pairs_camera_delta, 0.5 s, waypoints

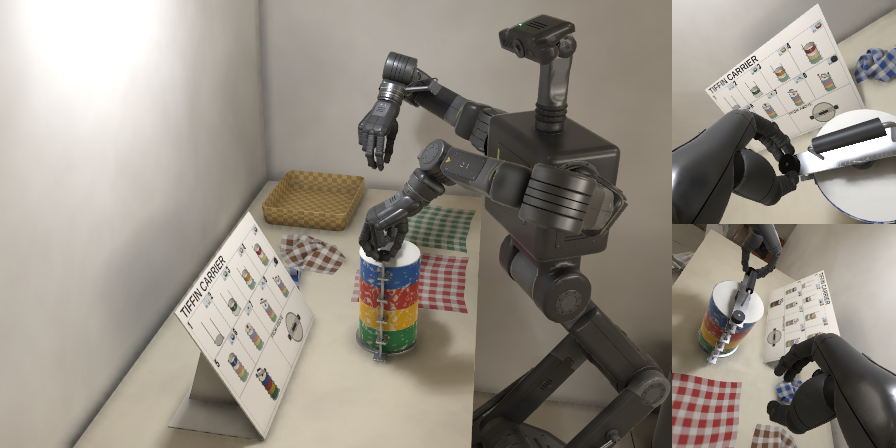R 109 -148 1699, 0 90 43, -52 37 -77, 30, tips 15 24 124, 24 70 126, 7 70 126, -10 40 66, -22 39 60. L 98 55 1449, 0 90 44, 100 -2 4, 18, tips 15 -31 124, 24 -64 125, 6 -65 125, -9 -40 58, -21 -39 53. Base. Camera 954, 0 -90 -44

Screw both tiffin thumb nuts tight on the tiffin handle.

R: position x=+0 y=-1 z=+0 grip=+1 thumb thumb_x=+0 thumb_y=+0 thumb_z=+0 index index_x=+0 index_y=+0 index_z=+0 middle middle_x=+0 middle_y=+0 middle_z=+0 ring ring_x=+0 ring_y=+1 ring_z=+0 little little_x=+0 little_y=+0 little_z=+0 | L: position x=+0 y=+0 z=+1 rotation rx=-0.1 ry=+31.7 rz=+15.5 grip=-14 thumb thumb_x=+0 thumb_y=-8 thumb_z=-2 index index_x=-1 index_y=+5 index_z=-1 middle middle_x=+0 middle_y=+5 middle_z=-2 ring ring_x=-1 ring_y=-2 ring_z=-2 little little_x=+0 little_y=+0 little_z=-1 | base forward=+0 left=+0 turn_left=+0.0
